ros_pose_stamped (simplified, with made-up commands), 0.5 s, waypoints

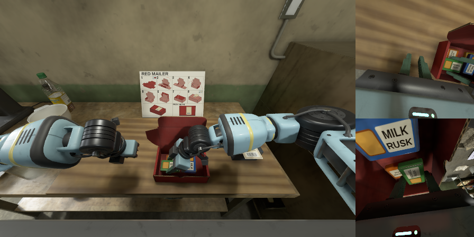R 371 34 937, 1 50 -87, -100 2 1, 49. L 379 190 1003, 33 0 -94, -1 -100 0, 20. Base. Head 0 42. Camera 125 0 1428, 74 0 -67, 0 -100 0
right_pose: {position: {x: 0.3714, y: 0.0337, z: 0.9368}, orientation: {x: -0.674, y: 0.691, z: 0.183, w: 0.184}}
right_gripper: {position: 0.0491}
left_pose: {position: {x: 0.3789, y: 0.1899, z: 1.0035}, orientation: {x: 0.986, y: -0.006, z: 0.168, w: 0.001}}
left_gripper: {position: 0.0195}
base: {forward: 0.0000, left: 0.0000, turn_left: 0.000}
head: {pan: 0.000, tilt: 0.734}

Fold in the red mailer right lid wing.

right_pose: {position: {x: 0.3714, y: 0.0327, z: 0.9318}, orientation: {x: -0.674, y: 0.692, z: 0.182, w: 0.184}}
right_gripper: {position: 0.0621}
left_pose: {position: {x: 0.3790, y: 0.1903, z: 1.0036}, orientation: {x: 0.986, y: -0.007, z: 0.168, w: 0.001}}
base: {forward: -0.0001, left: 0.0001, turn_left: 0.000}
